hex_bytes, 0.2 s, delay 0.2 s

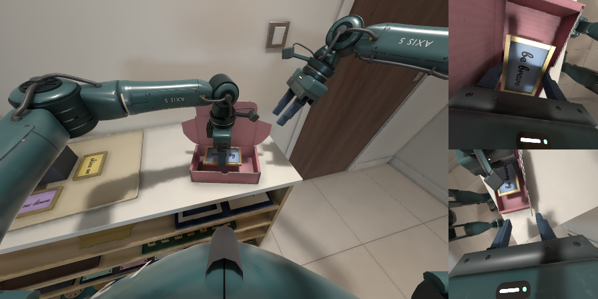R 161 237 398, -46 89 -1, 5 4 100, 50. L -4 354 359, 0 100 2, -4 2 -100, 79. Base. Head 0 43. Camera 433, 0 68 73, 100 0 0

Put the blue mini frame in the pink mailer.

8008008008008008008B18018128FC800800800659800800800800800
